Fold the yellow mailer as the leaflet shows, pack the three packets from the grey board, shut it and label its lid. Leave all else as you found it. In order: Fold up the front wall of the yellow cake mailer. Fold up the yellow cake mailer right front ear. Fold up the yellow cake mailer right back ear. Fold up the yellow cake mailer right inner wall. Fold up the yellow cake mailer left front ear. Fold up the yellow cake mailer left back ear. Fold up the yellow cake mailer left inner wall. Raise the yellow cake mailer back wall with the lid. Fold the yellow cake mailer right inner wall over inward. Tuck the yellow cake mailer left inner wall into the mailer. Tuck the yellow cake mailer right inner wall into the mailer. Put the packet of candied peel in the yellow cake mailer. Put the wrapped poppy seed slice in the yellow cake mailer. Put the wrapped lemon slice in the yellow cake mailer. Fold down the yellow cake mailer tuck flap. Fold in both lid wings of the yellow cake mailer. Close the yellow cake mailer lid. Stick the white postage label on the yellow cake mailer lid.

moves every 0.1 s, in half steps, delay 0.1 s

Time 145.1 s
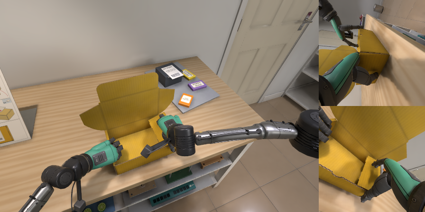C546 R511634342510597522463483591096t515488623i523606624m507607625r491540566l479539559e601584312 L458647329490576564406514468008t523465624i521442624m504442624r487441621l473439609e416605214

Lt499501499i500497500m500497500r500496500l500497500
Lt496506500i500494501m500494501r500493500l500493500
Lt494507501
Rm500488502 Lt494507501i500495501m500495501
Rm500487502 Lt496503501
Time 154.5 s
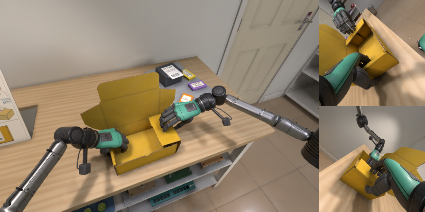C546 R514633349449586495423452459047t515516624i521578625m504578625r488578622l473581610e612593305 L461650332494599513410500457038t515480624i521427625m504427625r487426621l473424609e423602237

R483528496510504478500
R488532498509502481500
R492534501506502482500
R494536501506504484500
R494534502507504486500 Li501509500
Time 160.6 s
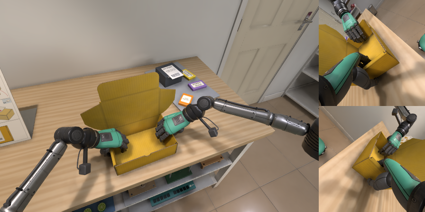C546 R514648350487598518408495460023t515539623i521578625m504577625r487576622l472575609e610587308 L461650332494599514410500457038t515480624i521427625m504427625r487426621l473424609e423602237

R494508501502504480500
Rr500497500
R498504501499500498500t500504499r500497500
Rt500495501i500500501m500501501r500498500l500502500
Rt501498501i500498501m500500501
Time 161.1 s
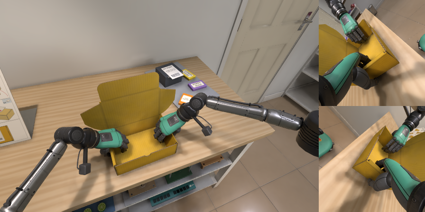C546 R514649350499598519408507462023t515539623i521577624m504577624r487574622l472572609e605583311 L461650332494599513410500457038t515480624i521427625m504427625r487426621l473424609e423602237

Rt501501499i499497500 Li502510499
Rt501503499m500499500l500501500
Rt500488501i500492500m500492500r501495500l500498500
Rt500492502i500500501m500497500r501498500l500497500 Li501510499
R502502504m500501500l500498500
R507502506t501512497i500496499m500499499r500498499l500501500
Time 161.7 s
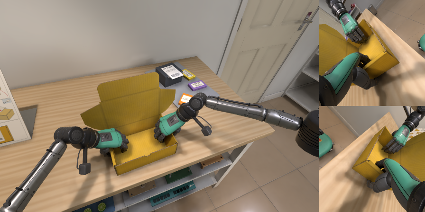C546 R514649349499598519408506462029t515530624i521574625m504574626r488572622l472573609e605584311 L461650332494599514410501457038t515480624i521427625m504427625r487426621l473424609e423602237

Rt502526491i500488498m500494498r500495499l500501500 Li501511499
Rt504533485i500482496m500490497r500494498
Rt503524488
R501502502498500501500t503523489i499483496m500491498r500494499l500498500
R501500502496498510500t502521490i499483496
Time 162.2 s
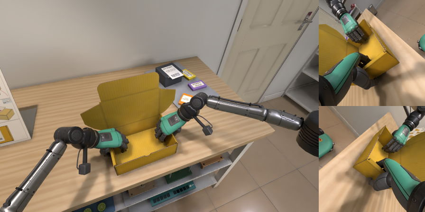C546 R515649350499598519408506462014t516543621i521572625m504572624r487571621l473573609e605584311 L461650332494599514410501457038t515480624i521427625m504427625r487426621l473424609e423602237

R502500504492496521500
R502498506488496529500t503521489i500483495m501491497r501494499l500498500
R502496506486496534500t503520490r501493498l500498500
R502494506488496533500 Li500509500
R502494506490496528500
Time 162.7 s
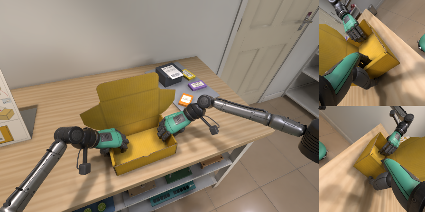C546 R515649350479597510410485459009t516546620i521570625m504571625r488570622l473571609e609589308 L461650332494599513410501457037t515480624i522428625m504427625r487426621l473424609e423602237

R503494507493498518500 Li500508499
Rt502523488i499486496m500495498 L488534492495500509500
R503496507
hold
hold
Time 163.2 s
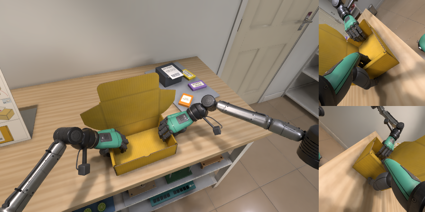C546 R515649350470595505413475458010t517543622i521568624m504568624r488568621l473571609e609593307 L460650331494599513410500457038t515480624i521427625m504427625r487426621l473424609e423602237

hold
R502496506514502512500e522498491
R502498504530502515500
R501500502540502518500
R499504503545502518500t499523488i500488497r500496499l500498500 Li501508499
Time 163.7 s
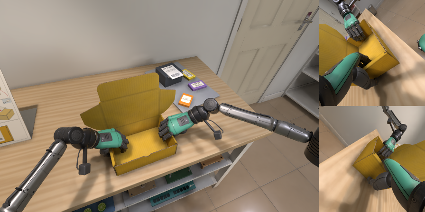C546 R515648350466592519413478455010t519543622i521568624m504568624r488568621l473570609e613591305 L461650332494599513410500457037t515480624i521428625m504427625r487426621l473424609e423602237

R499510503544502516500
R499516503539502514500
R497524499538500512500t495523488m500497499e526510480 Li501508500
R498532494538498512500t498522488i499490497m500497499r500497500
R499534492528496510500
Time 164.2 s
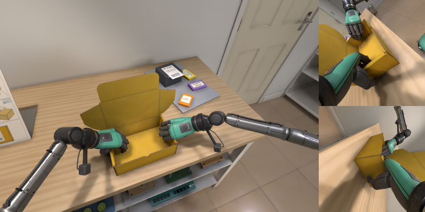C546 R514647352462579548412485454004t522546621i522564624m504566623r488566621l473568609e621591301 L461650332494599514410500457037t515480624i521428625m504427625r487426621l473424609e423602237

hold
Rm500497499r500498499 Li501507499
hold
hold
R496538491t498511495i500495499m500498500r500499500
R496540491t500499500i500499500m500499500r500499500l500499500
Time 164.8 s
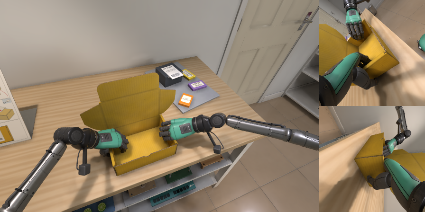C546 R514646352461578550412486455004t522546621i521564624m504566623r488567621l473569609e622590301 L460650331494599514410500457038t515480624i521427625m504427625r487426621l473424609e423602237

Ri500501500m500501500r500501500l500501500
Rt499499500i500502500m500502500r500502500l500502500
Rt499500500
Rm500501500r500501500l500501500
Rm500498500r500499500l500499500
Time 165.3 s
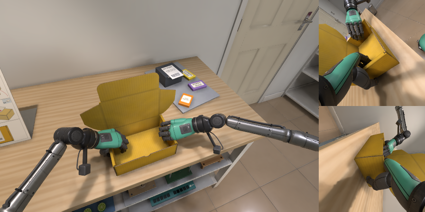C546 R514646353460576551413485454010t523542621i522567624m504568624r488568622l473570609e622591300 L460650331494599514410500457038t515480624i521427625m504427625r487426621l473424609e423602237

Rm500497500
Rt499502499m500496500
hold
R501540491t499501499i500501500m500499500r500502500l500502500 L490530496t500501500i501506500m500499500r500499500l500499500
R501528491t496486501i499510500m500507500r500507500l500507500 L490520496
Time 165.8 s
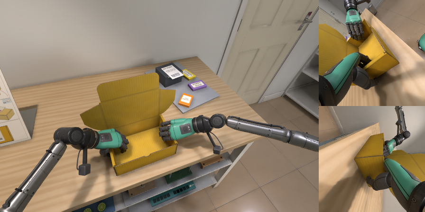C546 R514646353459576551413485454009t523542621i522567624m504565624r488567622l473569609e622591300 L460650331494599514410500457038t515480624i521427625m504427625r487426621l473424609e423602237

R501516491t493478502i499513501m500510501r500507500 L490508496i501506500
R501504491513496501500t493477502i499514501m500510501 L491498495500502504500
R501494491506498499500t496488502i499510501m500504501 L495484493505504502500i500506499
R501480491493500494500 L501464491517506499500i500502499
R498470496479500487500i500498500 L502454488526508495500i499495500
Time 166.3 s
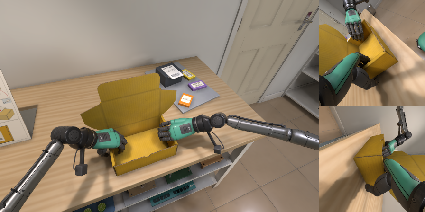C546 R514645352461577550413486453045t516519624i520583625m504575625r488574622l473576609e623590300 L459647331493599516409500458036t515480624i522433625m504426625r487426621l473424609e421602235

R497464499466500482500i501493500 L501454487529510492500i499494500
R499460503459502480500i501492500 L501452491527510491500
R502444504461500484500i501493500e469470524 L498442494510508487500i500497500
R506428504466498491500e474466522 L494430496490504482500
R513420505470498495500 L487422495482502484500
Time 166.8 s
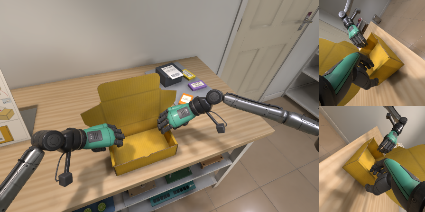C546 R515633351473594522411485457040t515520624i521576625m504574625r488574622l473576609e617584306 L459632329504594533407515467039t515480624i521426625m504426625r487426621l473424609e417600227

R521422508475498498500 L479426492483502485500
R532430515485498500500 L467436488490502491500
R538448519 L461456484e486474493
R527472512 L473476488
R510492504
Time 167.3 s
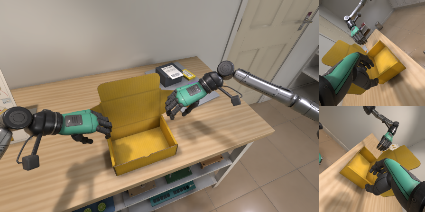C546 R522615353474596507411479459039t515520624i521574625m504574625r488574622l473576609e616578307 L452616326512596524408520466040t515480624i521426625m504426625r487426621l473424609e415594229

hold
hold
hold
hold
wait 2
R501500497 L499500498
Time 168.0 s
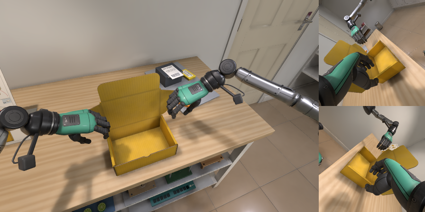C546 R523615354474596507411479459039t515520624i521574625m504574625r488574622l473576609e616578307 L452615325512596524408520466040t515480624i521426625m504426625r487426621l473424609e414593229

R503498497 L500500496
hold
hold
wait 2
Rt499495501i500506500m500502500
Rt499479501i500524498m499515500r500508500l499503500
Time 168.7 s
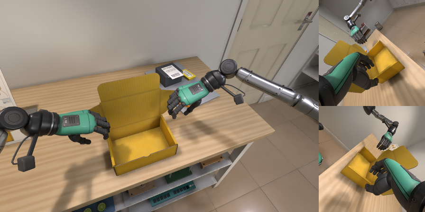C546 R523615353474596507411479458039t515520624i521574625m504574625r488574622l473576609e617578307 L452615325512596524408520466040t515480624i521426625m504426625r487426621l473424609e414593228

Rt499461495i500540491m499535495r499525498l498516498
Rt498454485i500545483m500544489r500538493l497532490
Rt499465484i499531486m500538486r500545485l495541479
Rt498479485i500518489l498530480
Rt502491492m500513492l501515487
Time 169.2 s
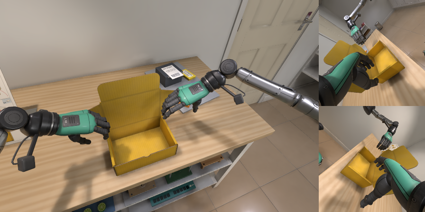C546 R523615353474596507411479458096t513473615i521622612m504617616r487611616l470607601e617578307 L452615325512596524408520466040t515480624i521426625m504426625r487426621l473424609e414593228

Rr500508494l501507492
Rt502499498r500504497l500504495
R500500500 Lt500502501i500497501m500499500
Lt500511502i501488502m500492501r500510496l501504500
Lt500522501i502476501m501481502r501524482l504522493
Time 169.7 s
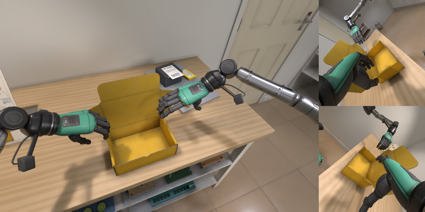C546 R523615353474596507411479458096t515464606i521629607m504630608r487631605l469624584e617578307 L452616325512596524408520466040t515481624i521425625m504426625r487426621l473424609e414593228

Lt500526499i502475499m502473501r503534458l506536475
Lt500522497m502475499r503524453l505532458
Li501490497r502510464l502517461
Ll500503476
Ll501500492
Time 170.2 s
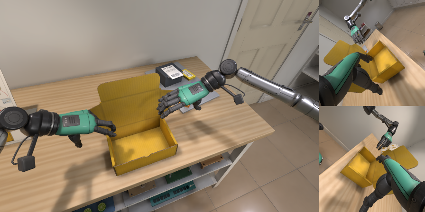C546 R523615353474596507411479458096t515464606i521629607m504630608r487631605l469625584e617578307 L452616325512596524408520466096t515510624i523397625m506395626r490460572l479462570e414593228

R500500500500502500500 L499498498499498498500i500499500r500500498l501500498
R512502503499510498500 L497496493495490493500l501500498
R531504506496522495500 L491494484490478487500
R545504509493532494500 L488492477486468482500
R553506512493538494500 L486490473482462479500l500499499
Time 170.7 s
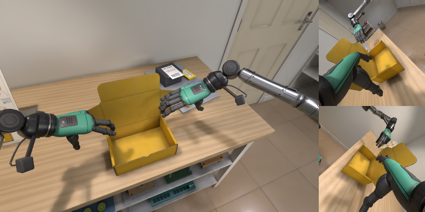C546 R526615354476597508408480466096t515464606i521629607m504630608r487631605l469625584e620577305 L451615323515597521412523458096t515512623i524394624m506393626r490460566l479462561e413593225

R556506513493540494500 L485490474480458478500
R555508516492540492500e541482469 L485490474482458477500
R555508516492540492500 L484490472482460477500
R555506516493542494500 L482492473482460477500
R556506515492542492500 L484492472482460477500
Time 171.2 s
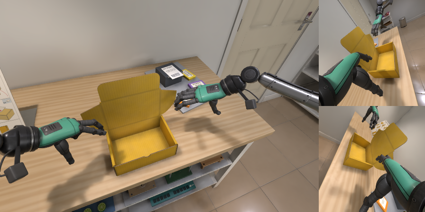C546 R541617358485599508401485503096t515464606i521629607m504630608r487631605l469625584e631574297 L448612316529595513440529425096t515512623i524394624m506393626r490460566l479461560e409590212

R556506515492540492500 L484490472482460477500
R556508515492540492500 L484490472481460476500
R555508516492540492500 L484492472479458476500
R555508516492540492500 L484492472480458478500
R555508516492540492500 L486492471482460477500
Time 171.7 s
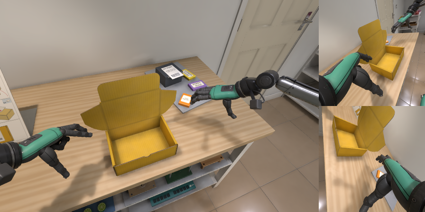C546 R556620362494600505409493542096t515464606i521629607m504630608r487631605l469625584e638572290 L443610308545589511480522405096t515512623i524394624m506393625r490460566l479461560e407582197

R549506514493538494500 L486492473482464479500
R542504512496532495500 L488494477484468483500
R527502508497518497500 L492496486491480489500
L496498495496492495500
R500500500499502498500
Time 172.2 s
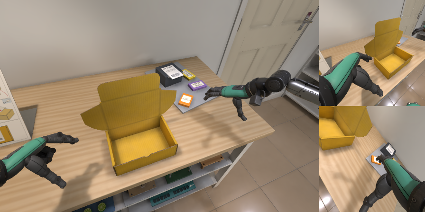C546 R569621365499600500426499567096t515464606i521629607m504630608r487631605l469625584e641571286 L440608302556582515513509401096t515512623i524394624m506393625r490460566l479461560e407572187

hold
hold
hold
hold
hold
B502495507
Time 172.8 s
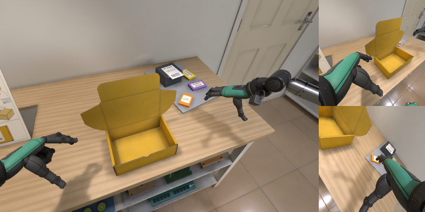C546 R569621365500600500426500568096t515464606i521629607m504630608r487631605l469625584e641571286 L440608302556582515513509401096t515512623i524394624m506393626r490460566l479461560e407572187

B508484521
L503500503 B515470537
B521459550
B525452560
B527448565
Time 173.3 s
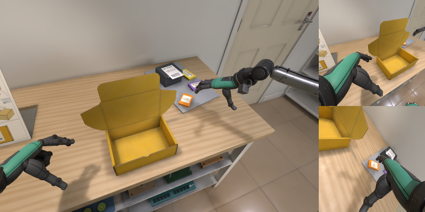C546 R560621380500600500419500558096t515464606i521629607m504630608r487631605l469625584e642571306 L440608301554582522525509404096t515512623i524394624m506393625r490460566l479461560e419572184

B527449565
B525454559
B520462549
B514473535
B507486519
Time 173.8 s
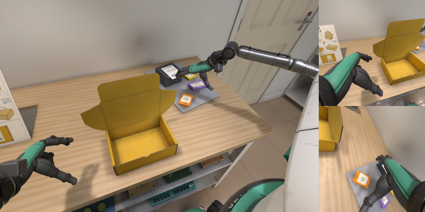C546 R541622405500600499408500539096t515464606i521629607m504630608r487631605l469625584e637571351 L442608302548582532546508411096t515512623i524394624m506393626r490460566l479461560e447572182

hold
hold
hold
hold
hold
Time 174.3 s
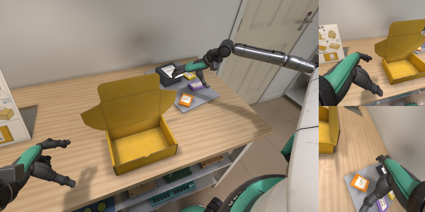C546 R539621405500600500407500538096t515464606i521629607m504630608r487631605l469625584e635571357 L441608300547582534547509412096t515512623i524394624m506393625r490460566l479461560e451572182

hold
hold
hold
R495496493t500503503i500497503m500496503r500496503l501498503
R494496492t500509508i500491507m500491508r500491508l503493508
